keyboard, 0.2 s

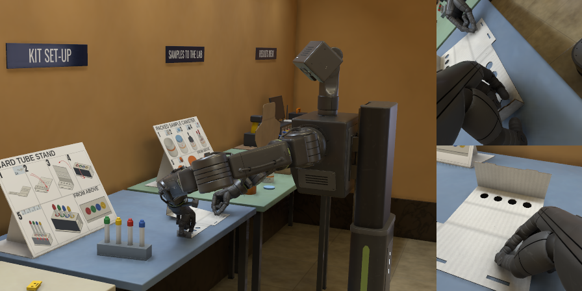R 9 594 2096, -25 80 -54, -91 -1 40, 0, tips 17 34 103, 15 43 103, 6 37 58, -8 35 52, -18 33 47. L -87 597 1837, -2 100 -5, -38 -5 -92, 16, tips 13 -18 91, 14 -58 91, 5 -37 62, -9 -34 55, -18 -33 50. Base. Camera 605, 0 16 99, 100 -2 0

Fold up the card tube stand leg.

R> thumb 0 2 0 index 0 -1 0 middle 0 0 -2 little 0 0 -2 L> x7 thumb 1 -6 -2 index 1 6 -2 middle 0 0 -2 ring 0 0 -1 little -1 0 -1
